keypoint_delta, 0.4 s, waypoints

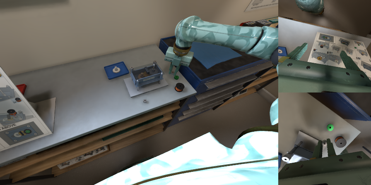R 178 390 402, 0 100 0, 91 0 -42, 16. L -422 173 88, 1 100 0, -94 1 -35, 110. Base. Head -21 55. Camera 1278, 0 82 57, 100 0 0

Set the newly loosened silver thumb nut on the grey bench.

R504544502520499512479499488 L500500500 B500500500
